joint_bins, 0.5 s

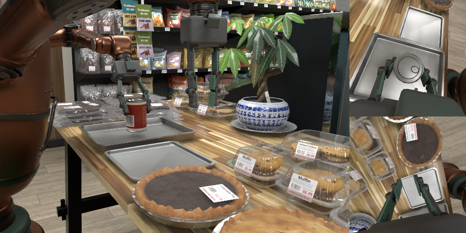R joints 78 102 -49 119 110 -98 -45, 512 -457 202, 0 -4 -100, -100 9 0, 40. L joints 96 61 -78 130 95 -47 -1, 520 -35 106, 0 -57 -82, -100 0 0, 72. Torso joints 235. Camera 79 -1080 319, 48 85 -21, 87 -49 1

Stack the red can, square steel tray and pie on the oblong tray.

128 128 128 128 128 128 128 74 124 126 124 128 121 131 129 117 128
